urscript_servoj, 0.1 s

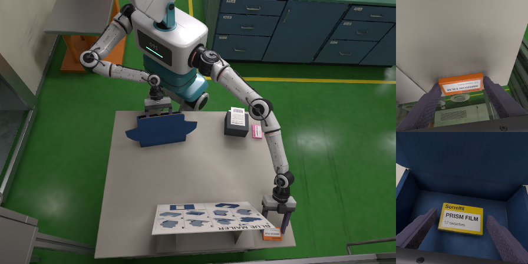R joints 77 -1 -107 118 30 -74 83, 312 169 834, 42 49 -77, 76 -65 0, 100. L joints 94 82 -145 37 -15 27 -43, 375 881 820, 52 38 -77, -59 81 0, 84. Torso joints 333. Base. Camera 745 618 1885, -45 -24 -86, -60 79 9
servoj([1.3365, -0.0220, -1.8641, 2.0675, 0.5303, -1.2872, 1.4412]) # right
rq_move(56) # right
servoj([1.6355, 1.4347, -2.5287, 0.6465, -0.2640, 0.4793, -0.7579]) # left
rq_move(87) # left
set_torso([0.333])
set_base([0.000, 0.000, 0.0000])

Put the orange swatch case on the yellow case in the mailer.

servoj([1.6291, 1.4339, -2.5252, 0.6426, -0.2574, 0.4816, -0.7628]) # left
rq_move(95) # left
set_base([0.000, 0.000, 0.0004])
